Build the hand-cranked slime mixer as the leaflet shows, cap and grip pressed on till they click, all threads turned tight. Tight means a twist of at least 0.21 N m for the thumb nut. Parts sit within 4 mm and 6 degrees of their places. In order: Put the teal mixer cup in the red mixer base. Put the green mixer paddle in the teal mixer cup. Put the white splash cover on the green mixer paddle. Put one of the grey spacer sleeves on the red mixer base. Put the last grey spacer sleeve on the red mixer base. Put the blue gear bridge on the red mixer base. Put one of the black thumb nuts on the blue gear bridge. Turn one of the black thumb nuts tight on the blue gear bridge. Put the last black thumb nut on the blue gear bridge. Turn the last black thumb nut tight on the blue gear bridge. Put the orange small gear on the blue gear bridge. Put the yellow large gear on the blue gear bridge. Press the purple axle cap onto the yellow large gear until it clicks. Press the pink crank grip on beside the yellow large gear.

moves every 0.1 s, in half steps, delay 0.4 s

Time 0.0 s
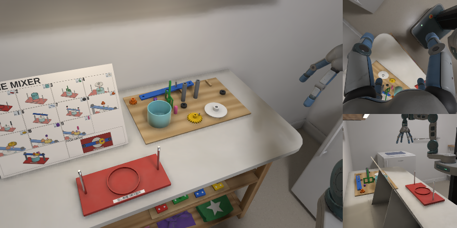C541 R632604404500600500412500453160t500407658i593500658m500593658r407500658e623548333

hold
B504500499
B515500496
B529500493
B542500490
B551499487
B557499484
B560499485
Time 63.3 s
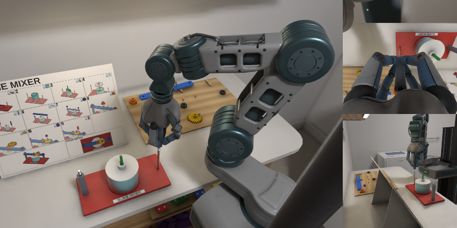C541 R506638383500600501407499536013t500484656i516500656m500516656r484500656e572551363

hold
R500504500
R500506500499500502500
R500508500
R502508501
R500510500
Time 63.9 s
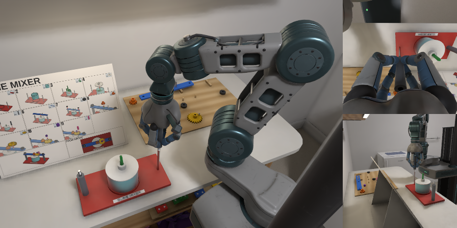C541 R506638383499600500407499536013t500484656i516500656m500516656r484500656e572551363

R500508500
R500508500
R500506500i482501489m501481489r516501491
R500504500
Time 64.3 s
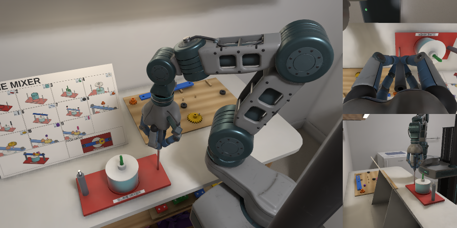C541 R506640383499600500407499536013t500484656i516500656m500516656r484500656e572551363

hold
Ri483501490r516501491
hold
R500504500
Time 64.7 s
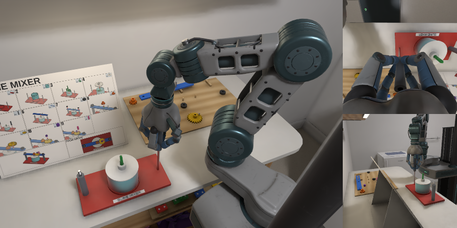C541 R505642383499600500407499536013t500484656i516500656m500516656r484500656e571551363

R500522500
R500544500
R499564502e467490529
R500574500e461486553
R502576501e453490558
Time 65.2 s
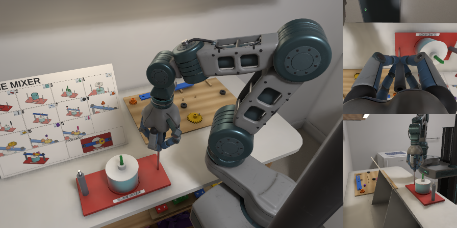C541 R505643383499600500407499536013t500484656i516500656m500516656r484500656e571551363

R502574501e447496544
R501562498e451502528
R500544500e466504516
R500522500e483504508
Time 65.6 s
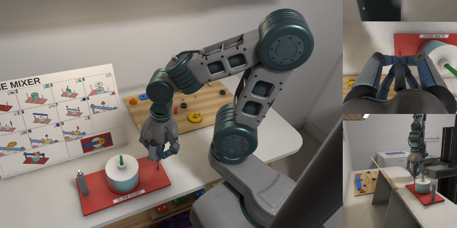C541 R505657383499600500407499536013t500484656i516500656m500516656r484500656e564549369

R500508500
hold
hold
Rt500508496i488501494m500487493r511501495
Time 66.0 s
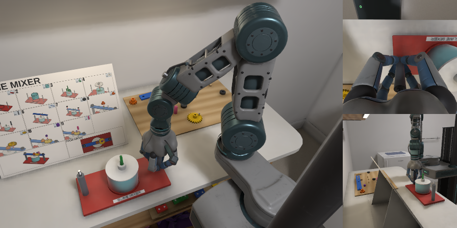C541 R506668383499600500407499536013t500484656i516500656m500516656r484500656e554549376

Rt500502499i496500498m500496498r503500498
Rt500499500i501500500m500501500r499500500
Rt500497500i503500500m500503500r497500500
Rt500495500i505500500m500505500r495500500
Rt500491500i509500500m500509500r491500500
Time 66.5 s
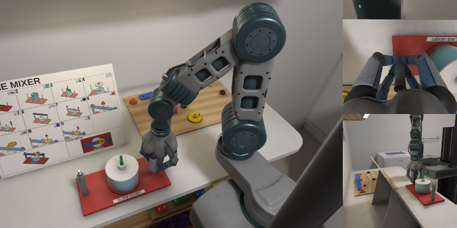C541 R506669383499600500407499536014t500484656i516500656m500516656r484500656e553549376

Rt500492501i507500501m500508501r492500501
Ri505500501
R500494500
R500476500
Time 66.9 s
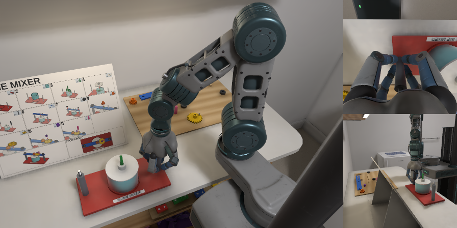C541 R506669383499600500407499536022t500479656i521500656m500521656r480500656e553549376

R500454500e544498505
R502428501e563498513
R502408501e571498513
R500400500e565500507
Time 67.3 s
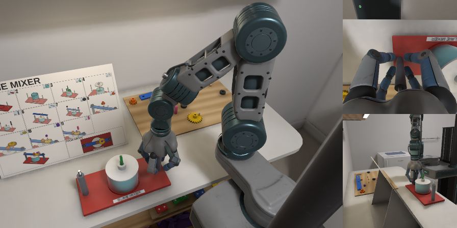C541 R506668383499600500407499536035t500473657i527500657m500527657r473500657e553549376

R499404504501502498500t500493500i508500500m500508500r492500500
R500420522499508497500t500483500i518500500m500517500r482500500
R502440544499518497500
R503462576499530497500i510500500r490500500
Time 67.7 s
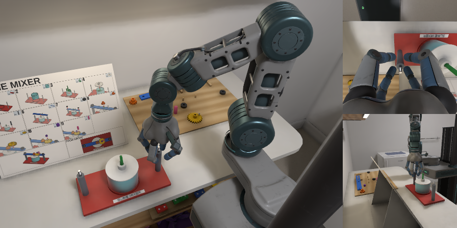C541 R506652383498600500407498536036t500472657i527500657m500527657r473500657e566548378

R505478599499540497500
R507492610501544498500
R507502610501544498500
R507508610502544497500
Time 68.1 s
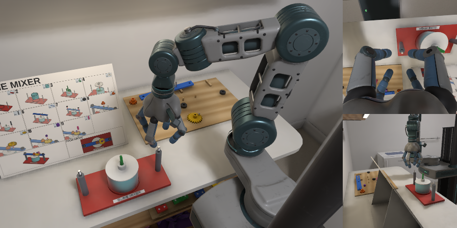C541 R506636389499600500410499544066t500457657i542500657m500542658r458500657e574548378

R506512611504544498500
R506514611503544499500
R507516610503544499500
R507518610504542498500
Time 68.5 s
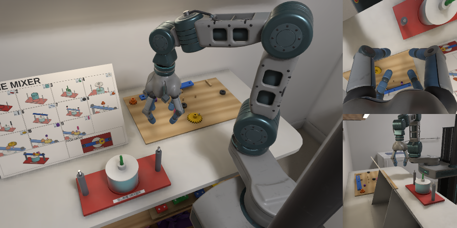C541 R507635412501600500428501570070t500456657i544500657m500544657r456500657e570548381

R505520609506542499500
R505522609504544501500
R505524609504544501500
R505526609504542498500
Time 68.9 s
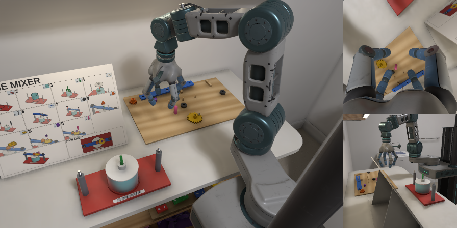C541 R509638435502600500454501589070t500456657i544500657m500544657r456500657e562550390

R505528606504542498500
R505532606506542499500
R503536605506542499500
R503542602506540499500
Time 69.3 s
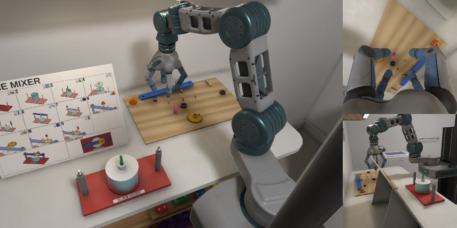C541 R510642458503600501484500599070t500456657i544500657m500544657r456500657e554556402

R502550595504536501500
R503562576504530501500
R501568553504522501500
R497560527
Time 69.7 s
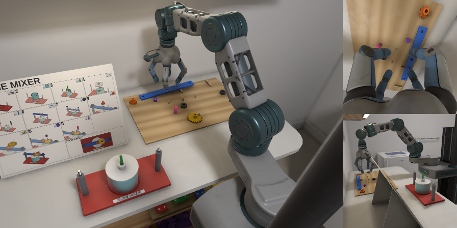C541 R512649480505600501515498599070t500456657i544500657m500544657r456500657e546567417

R497546508
R497530501
R497518501
R498510499
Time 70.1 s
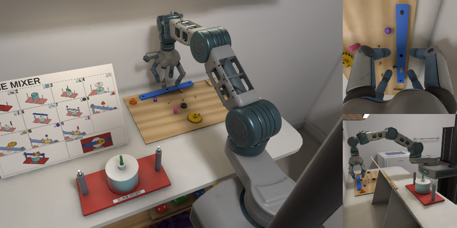C541 R513662494506600501534497594070t500456657i544500657m500544657r456500657e541583429

hold
hold
hold
hold
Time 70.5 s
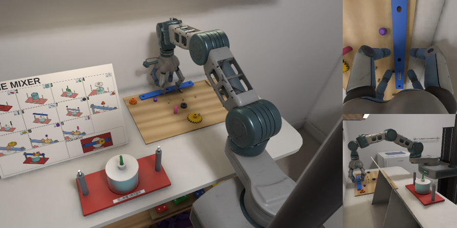C541 R513667495506600502534496594070t500456657i544500657m500544657r456500657e541586431

R502508501
R502516501
R503518502
R502514501
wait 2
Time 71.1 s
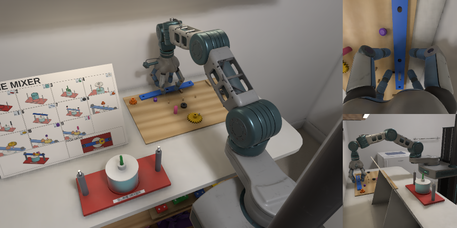C541 R513668495505600502533496594070t500456657i544500657m500544657r456500657e541585431

hold
Rt500512500i488500500m500488500r511500500
hold
Rt500512500i488500500m500488500r512500500
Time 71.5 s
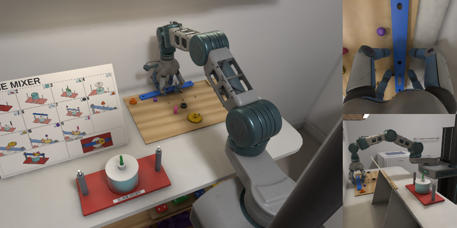C541 R513671495505600502533496594070t500456657i544500657m500544657r456500657e541587431

Rt500502499i497500499m500497499r503500499
Rt500505498i493500497m500492497r507500497
Rm500493497
Rt500505499i493500498m500493498r506500498
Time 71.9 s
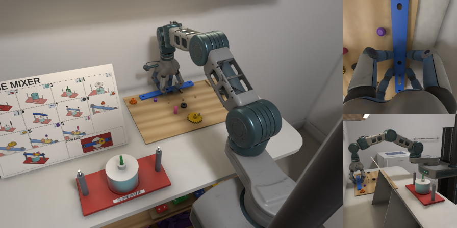C541 R513671495505600502533496594049t500466657i534500657m500535658r465500657e541587431

Ri495500499m500495499r505500499
Rt500503499i495500499m500495499r505500499
Rt500503499i494500498m500494498r506500498
Rt500504499i493500498m500493498r507500498
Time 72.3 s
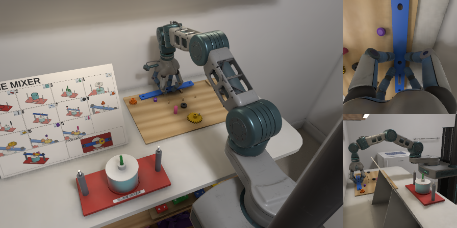C541 R513671495505600502533496594039t500471656i529500655m500528655r471500655e541587431

R501500498t500505498i492500497m500492497r508500497
R502482494i490500496m500491496r510500497
R503460485t500506498i489500496m500489496r511500496
R504442457t500507497i488500495m500488495r512500495
R505436430t500508497i487500495m500487495r513500495e528420449
R504440410i486500494m500486494r514500494
R504448400499500502500t500509496i484500493m500485493r516500493
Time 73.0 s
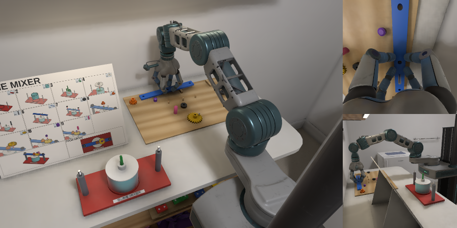C541 R513670494505600502533496594036t500472656i528500656m500527656r472500656e541585431

R498454394t500510496m500484493r517500493
R496458392497502501500t500511496i482500492m500482492r518500492
R493462390
R489464390497500501500t500512494i480500490m500480490r520500490
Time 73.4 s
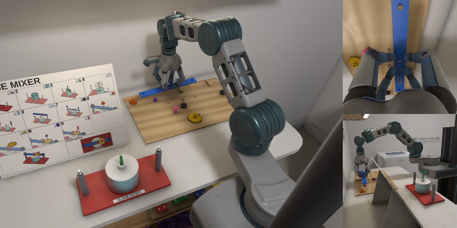C541 R514658482505600503534495594036t500472656i527500656m500527656r472500656e546570421

R484466389
R481468390497500501500t500514494i478500489m500478489r522500489
R477470392t500515493i477500488m500477488r523500488
R473470392497500501500i476500487m500476487r525500487
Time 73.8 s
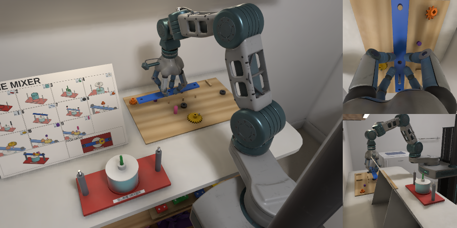C541 R513649460504600503535496594036t500472656i527500656m500527656r472500656e552557405

R469470391496500502500t500516493i474500487m500475487
R466472392t500517492i473500486m500474486r527500486
R462474394t500518492i472500485m500473485r528500485
R456476395497500501500
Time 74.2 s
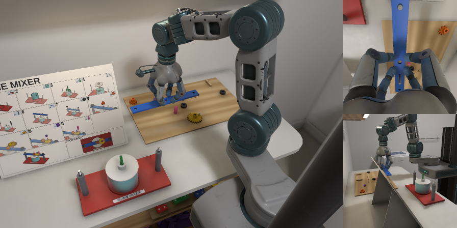C541 R510642437503600503534496594036t500472656i527500656m500527656r472500656e558550390

R453478397
R451480399497502501500
R449484399e479500484
R443488401
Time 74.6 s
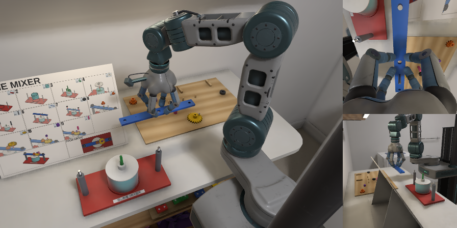C541 R503636414502600502535498594036t500472656i527500656m500527656r472500656e561548379

R442494407499500502500
R441504411
R448516426
R461526446496500502500
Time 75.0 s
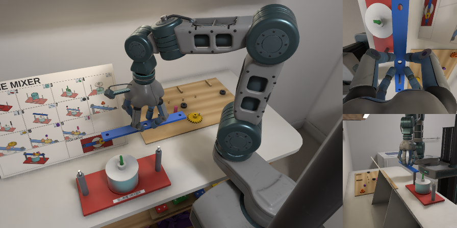C541 R493632393501600501536499593035t500472656i527500656m500527656r472500656e559548374

R479530470
R493526488499500502500
R498516499
hold
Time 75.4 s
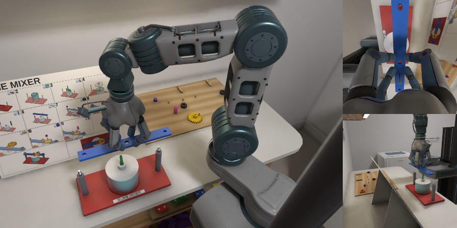C541 R481633375501600501536499593035t500472656i527500656m500527656r472500656e549548370

hold
hold
Rt500517492i473500486r527500486
hold
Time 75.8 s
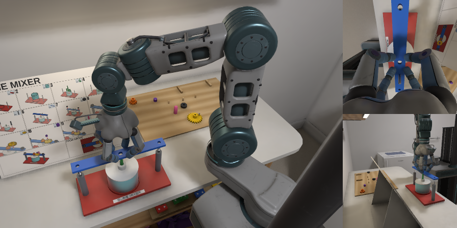C541 R478638370500600500536500593035t500472656i527500656m500527656r472500656e545549369

hold
R501500498
R501504498
R500506500500498500500
R502508501
R502510501
R500512500
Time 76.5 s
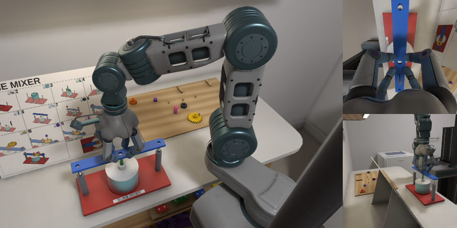C541 R478639371500600500536500593036t500472656i527500656m500527656r472500656e546549369

R500512500
R500510500
R500510500
R500510500
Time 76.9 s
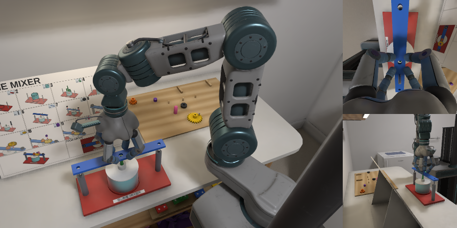C541 R478640371500600500535500594036t500472656i527500656m500527656r472500656e545549369

R500512500
R500512500
R500512500
R500510500
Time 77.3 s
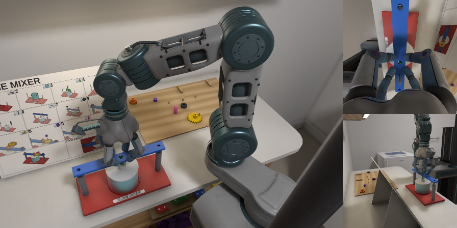C541 R478643370500600500535500594036t500472656i527500656m500527656r472500656e544549369

R500500500
hold
hold
hold
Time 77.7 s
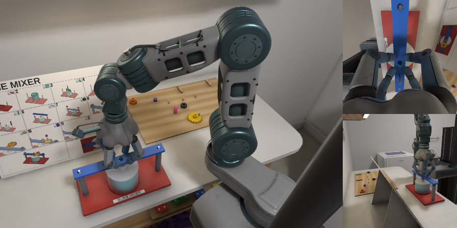C541 R478645370500600500535500594036t500472656i527500656m500527656r472500656e543549369

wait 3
R500498500
R500496500
R500498500
R500504500
R500510500
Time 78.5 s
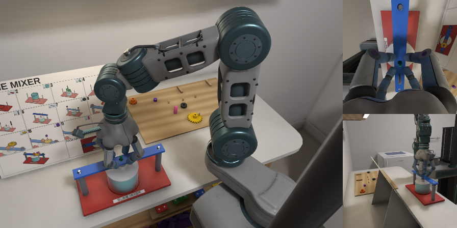C541 R478645370500600500535500594036t500472656i527500656m500527656r472500656e543549369

R500500500
hold
hold
hold
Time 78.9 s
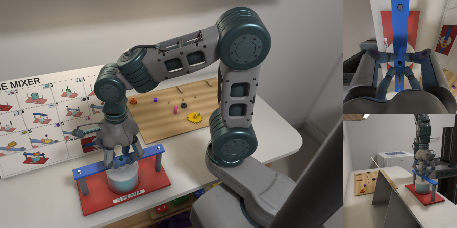C541 R478645371500600500535500594036t500472656i527500656m500527656r472500656e543549369

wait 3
R500498500
R503496499
R503498499
R502504501
R500510500
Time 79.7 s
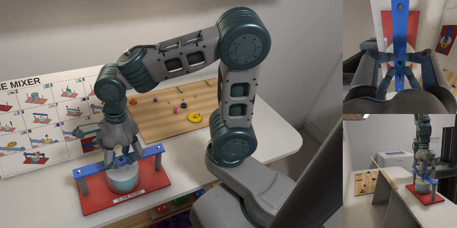C541 R478645371500600500535500594036t500472656i527500656m500527656r472500656e543549369

R500512500
R500500500
hold
hold
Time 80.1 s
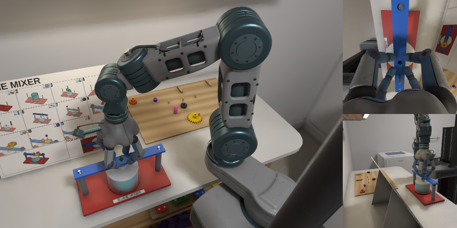C541 R478646371500600500535500594036t500472656i527500656m500527656r472500656e543549369

hold
hold
hold
hold
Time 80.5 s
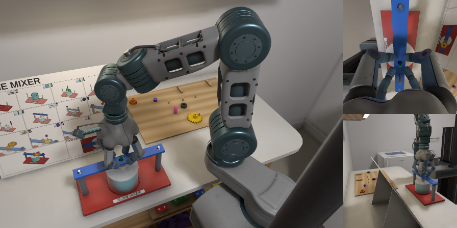C541 R478646371500600500535500594036t500472656i527500656m500527656r472500656e543549369

R500498500
R498496499
R498500499
R500506500
R500512500
R500500500
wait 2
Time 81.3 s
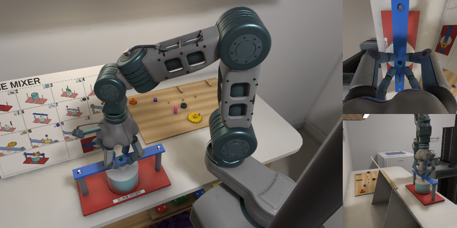C541 R478645370500600500535500594036t500472656i527500656m500527656r472500656e543549369

hold
hold
hold
hold
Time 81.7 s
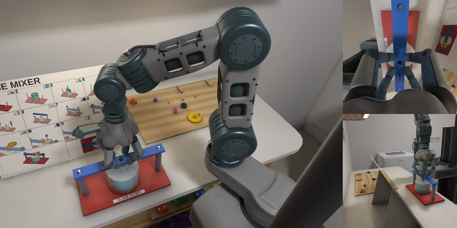C541 R478645370500600500535500594036t500472656i527500656m500527656r472500656e543549369

R500496500
R502496501
R502502501
R502508501
R500512500
R500500500
hold
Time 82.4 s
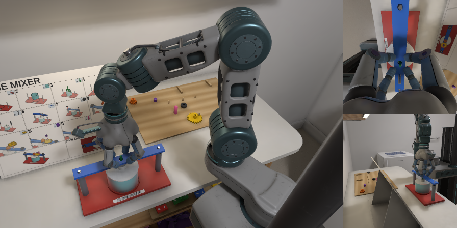C541 R478645370500600500535500594036t500472656i527500656m500527656r472500656e543549369

hold
hold
hold
hold
